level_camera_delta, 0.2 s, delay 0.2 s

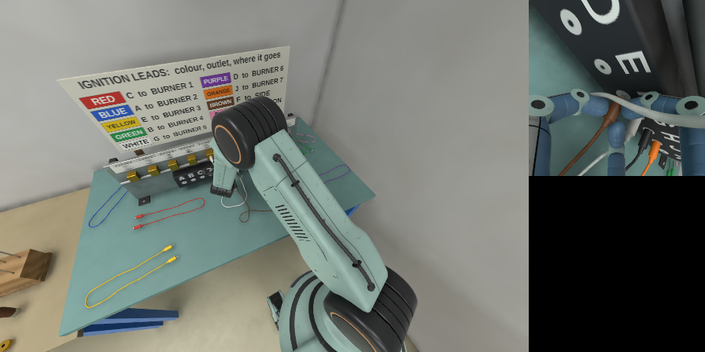R -173 659 551, -12 62 78, 70 -50 50, 17, tips 0 -18 133, 12 7 131, -16 9 133. Base. Camera 1547, 0 78 62, 100 0 0

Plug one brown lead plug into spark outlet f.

R502499497507494508505t500501500i508504503m501500500 B500500500
